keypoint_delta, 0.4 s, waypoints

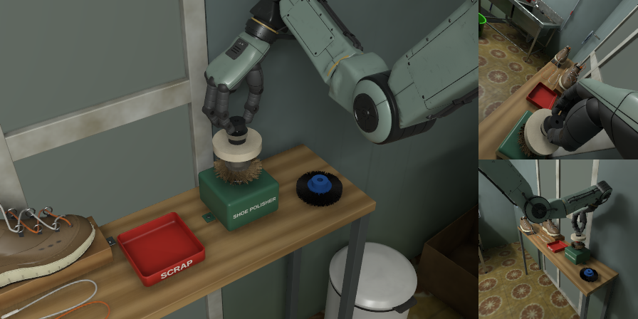R -16 601 909, 0 100 0, -84 0 -54, 27, tips 20 32 148, 30 78 150, 8 78 149, -13 52 67. Camera 827, -1 61 79, 100 2 0

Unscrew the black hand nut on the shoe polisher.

R499501498510499497495499506t501499500i500501500m500501500r500499501
